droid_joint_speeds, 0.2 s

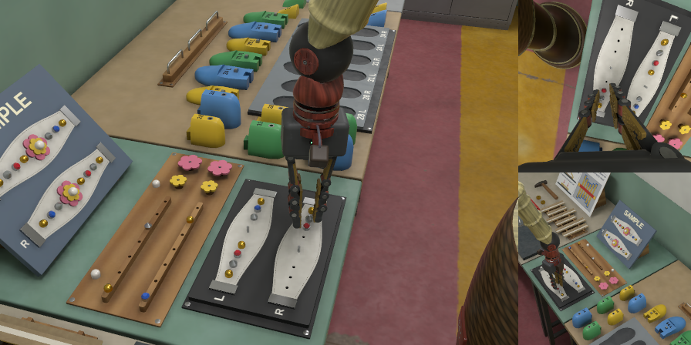R joints 19 10 43 106 1 20 54, 444 -141 56, 1 0 -100, 96 26 1, 21. Torso joints 254. Camera 362 523 651, 19 -77 -62, -97 -23 0

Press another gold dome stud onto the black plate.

[-0.08, 0.05, -0.09, -0.12, -0.01, 0.16, 0.09, 0.84, 0.000]
